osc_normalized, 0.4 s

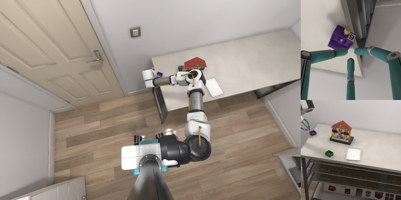R 710 -119 63, 50 -28 -82, 49 87 0, 16, tips 0 -14 199, 12 8 199, -12 7 199. Base. Camera 33 -11 1154, 36 -3 -93, -9 -100 0

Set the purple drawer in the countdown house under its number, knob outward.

[0.057, -0.041, -0.164, 0.000, 0.000, 0.000, 0.81, 0.000, 0.000, 0.000, 0.000, 0.000, 0.000, 0.000, 0.000, 0.000, 0.000, 0.000, 0.000]
